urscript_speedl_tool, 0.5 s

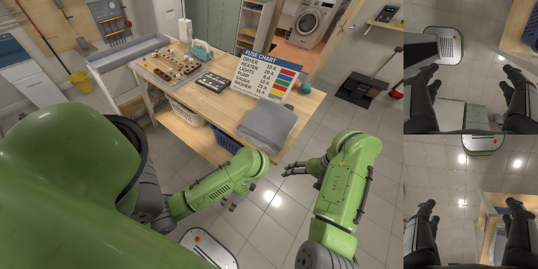R 399 599 225, 0 100 0, -80 0 60, 126, tips 18 -74 147, 18 74 147, -18 74 147, -18 -74 147. L 135 649 204, 0 100 0, 57 0 82, 120, tips 19 68 147, 18 -68 147, -18 -68 147, -18 68 146. Base. Head 37 53. Camera 757, 0 80 61, 100 0 0

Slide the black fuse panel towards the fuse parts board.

speedl(in_tool([0.000, 0.000, 0.000, 0.00, 0.00, 0.00]), a=5) # right
rq_move(0) # right
set_thumb([0.000, 0.000, 0.000]) # right
set_index([0.000, 0.000, 0.000]) # right
set_middle([0.000, 0.000, 0.000]) # right
set_ring([0.000, 0.000, 0.000]) # right
speedl(in_tool([0.000, 0.000, 0.000, 0.00, 0.00, 0.00]), a=5) # left
rq_move(13) # left
set_thumb([0.000, 0.000, 0.000]) # left
set_index([0.000, 0.000, 0.000]) # left
set_middle([0.000, 0.000, 0.000]) # left
set_ring([0.000, 0.000, 0.000]) # left
set_base([0.010, 0.300, -0.381])
set_head([0.00, 0.00])
